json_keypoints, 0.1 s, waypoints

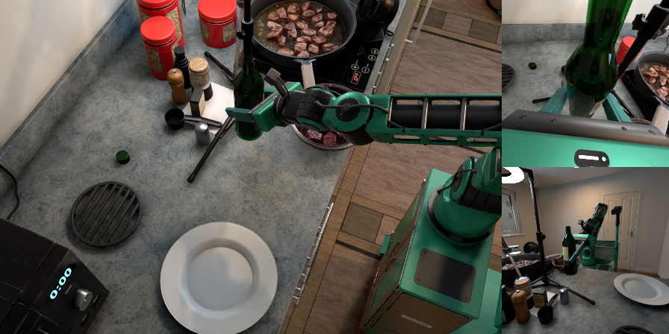R 872 23 1085, 72 -30 -62, -38 -92 0, 71. Camera 567 679 1992, 20 -47 -86, -92 -39 0
{"arm": {"points": [784.8, 58.3, 1159.8, 889.2, 64.8, 1085.3, 854.3, -19.5, 1085.1]}}

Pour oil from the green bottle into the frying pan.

{"arm": {"points": [785.1, 58.5, 1163.4, 887.7, 58.5, 1089.1, 856.0, -15.7, 1089.4]}}
